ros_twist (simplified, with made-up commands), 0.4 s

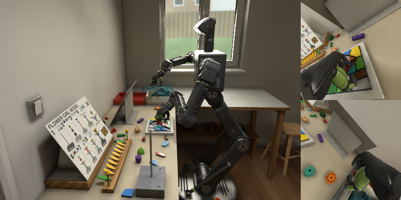R 396 -299 966, 1 0 -100, 95 32 1, 21, tips 16 21 107, 17 72 108, 6 43 74, -10 40 66, -22 39 60. L 327 31 797, 0 0 -100, -96 -27 0, 14, tips 18 -27 106, 17 -66 108, 7 -45 62, -10 -43 56, -22 -42 51. Base. Camera 249 1473 1438, 11 -94 -31, -99 -11 -2

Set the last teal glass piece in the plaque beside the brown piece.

right_twist: {linear: {x: 0.000, y: -0.001, z: 0.000}, angular: {x: 0.00, y: 0.00, z: 0.00}}
right_gripper: {position: 0.022}
right_thumb: {thumb_x: 0.000, thumb_y: 0.000, thumb_z: 0.000}
right_index: {index_x: 0.000, index_y: 0.000, index_z: 0.000}
right_middle: {middle_x: 0.000, middle_y: 0.000, middle_z: 0.000}
right_ring: {ring_x: 0.000, ring_y: 0.000, ring_z: 0.000}
right_little: {little_x: 0.000, little_y: 0.000, little_z: 0.000}
left_twist: {linear: {x: 0.016, y: 0.044, z: 0.021}, angular: {x: -0.02, y: 0.00, z: -0.18}}
left_gripper: {position: 0.019}
left_thumb: {thumb_x: -0.003, thumb_y: 0.006, thumb_z: 0.003}
left_index: {index_x: -0.001, index_y: -0.012, index_z: 0.000}
left_middle: {middle_x: 0.000, middle_y: 0.001, middle_z: 0.018}
left_ring: {ring_x: 0.000, ring_y: 0.007, ring_z: 0.018}
left_little: {little_x: -0.001, little_y: 0.003, little_z: 0.008}
cmd_vel: {linear: {x: 0.000, y: 0.000}, angular: {z: 0.000}}
